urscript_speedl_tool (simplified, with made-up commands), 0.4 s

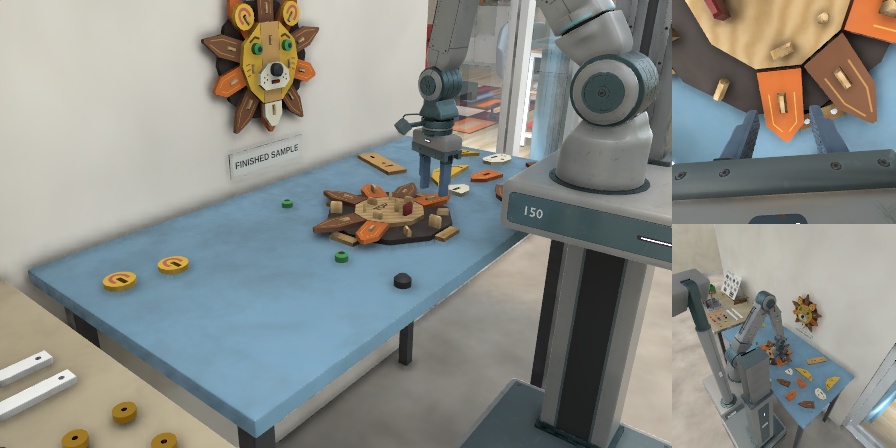R 210 434 1219, 0 100 0, -51 0 86, 53. Base. Camera 1302, 0 39 92, 100 1 0

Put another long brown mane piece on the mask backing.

speedl(in_tool([-0.177, 0.029, -0.075, 0.01, -0.01, 0.86]), a=5)
rq_move(111)
set_base([0.000, 0.000, 0.000])
